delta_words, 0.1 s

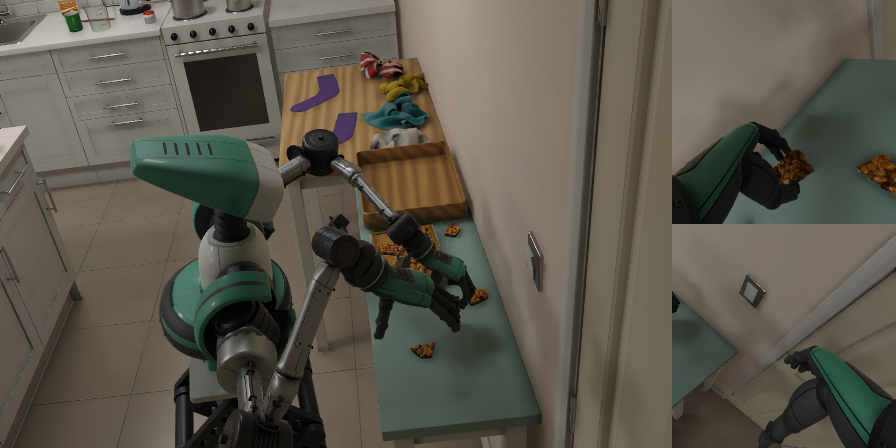R 29 808 919, 3 100 0, 98 -3 17, 96, tips 15 -12 123, 21 106 124, 4 106 125, -13 107 122, -28 104 102. L 138 1158 1388, 2 100 -2, -97 3 26, 39, tips 15 -18 124, 24 -73 126, 6 -71 125, -10 -41 62, -21 -40 56. Base. Camera 1229, -7 54 84, 99 12 0

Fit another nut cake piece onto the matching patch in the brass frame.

R right 0 tipaway 0 L left 26 down 1 away 64 ccw 3 close 15t501497499i500502500m500501500r500500500l500500500 B500500500
